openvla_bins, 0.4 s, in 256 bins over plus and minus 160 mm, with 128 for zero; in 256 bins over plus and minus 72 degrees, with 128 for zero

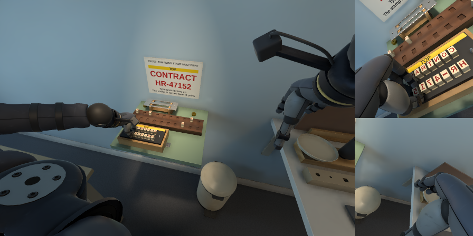R 227 15 312, 0 73 69, 52 -59 62, 96, tips 15 -12 123, 21 106 124, 4 106 125, -13 107 122, -28 104 102. L -201 65 641, 0 73 68, -20 67 -72, 5, tips 14 -32 125, 16 -59 126, 7 -44 67, -10 -41 60, -21 -40 54. Camera 1353, 0 -73 -69

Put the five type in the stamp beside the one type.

128 128 128 128 128 128 255 128 128 128 128 128 128 128 128 128 128 128 128 128 128 128 128 115 121 128 128 128 32 128 131 128 127 124 128 128 128 130 128 128 130 128 128 130
